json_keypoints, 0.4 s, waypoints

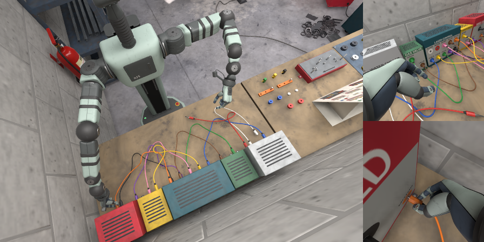R 646 -438 63, 44 42 -80, -2 -88 -47, 4, tips 14 28 104, 17 50 106, 6 38 52, -8 37 46. L 414 291 252, -5 -59 -81, -100 9 -1, 12, tips 12 -22 104, 13 -57 105, 6 -36 62, -8 -34 55. Base. Camera 732 17 1092, -35 7 -93, 40 91 -8
{"right": {"points": [593.1, -488.0, 159.0, 645.9, -427.6, 69.0, 645.4, -448.7, 57.7], "thumb": [14.4, 27.7, 104.4], "index": [16.8, 50.1, 105.7], "middle": [5.8, 38.4, 52.4], "ring": [-8.3, 36.5, 46.4]}, "left": {"points": [419.8, 361.4, 348.9, 398.1, 292.4, 251.7, 430.2, 289.5, 252.0], "thumb": [12.2, -21.8, 104.4], "index": [12.7, -56.9, 105.3], "middle": [5.6, -36.4, 61.8], "ring": [-8.2, -33.8, 55.1]}, "base": [0.0, 0.0, 0.000]}

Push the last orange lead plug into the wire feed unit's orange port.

{"right": {"points": [598.3, -485.5, 160.7, 651.5, -426.5, 70.3, 651.3, -444.2, 60.9], "thumb": [19.9, 54.6, 92.4], "index": [18.8, 23.1, 91.7], "middle": [5.8, 38.4, 52.3], "ring": [-8.3, 36.6, 46.3]}, "left": {"points": [420.6, 361.4, 348.5, 398.7, 292.5, 251.3, 431.0, 289.7, 251.5], "thumb": [12.0, -21.5, 104.4], "index": [12.6, -56.6, 105.3], "middle": [5.6, -36.5, 62.0], "ring": [-8.4, -34.3, 54.7]}, "base": [0.1, 0.1, 0.001]}
